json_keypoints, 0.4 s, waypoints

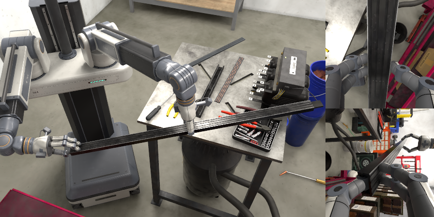R 545 9 143, 17 97 -19, 4 19 98, 1, tips 0 -11 145, 12 7 145, -12 7 145. L 623 423 218, -2 14 -99, 98 -17 -4, 29, tips 0 22 145, 12 -24 146, -12 -24 146. Camera 1232 178 1010, -67 16 -73, 25 97 -2
{"right": {"points": [524.3, -106.4, 166.3, 544.8, 7.5, 132.8, 545.7, 11.5, 153.8], "thumb": [0.0, -11.5, 144.8], "index": [11.5, 6.9, 145.4], "middle": [-11.5, 7.1, 145.4]}, "left": {"points": [624.6, 405.3, 337.2, 646.8, 418.4, 217.5, 598.7, 426.9, 219.5], "thumb": [0.0, 22.4, 144.7], "index": [11.5, -23.6, 146.1], "middle": [-11.5, -23.6, 146.4]}}

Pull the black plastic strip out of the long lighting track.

{"right": {"points": [525.1, -97.6, 166.7, 545.7, 16.8, 135.2, 546.6, 20.3, 154.9], "thumb": [0.0, -6.7, 143.6], "index": [11.5, 5.8, 145.1], "middle": [-11.5, 5.9, 145.2]}, "left": {"points": [624.4, 401.1, 337.8, 639.1, 414.5, 218.2, 605.7, 420.5, 219.6], "thumb": [0.0, -1.5, 134.3], "index": [11.5, -3.8, 139.4], "middle": [-11.5, -2.6, 138.4]}}
